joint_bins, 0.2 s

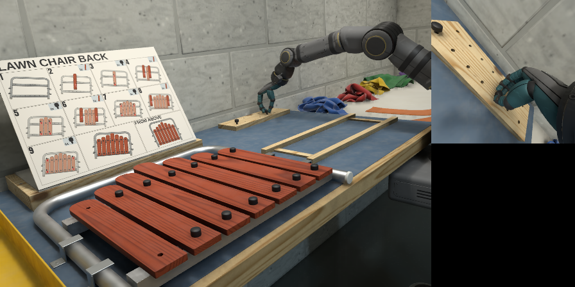R joints -15 44 -21 61 23 41 -13, 674 52 33, 0 0 -100, 100 9 0, 9, tips 13 30 103, 20 51 105, 6 51 105. Torso joints 428. Base. Camera -163 1063 289, 72 -64 -27, -68 -73 -10

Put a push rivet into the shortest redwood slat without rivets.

128 128 128 128 128 128 128 0 128 128 128 128 127 128 128 128 128 128 128 128 128
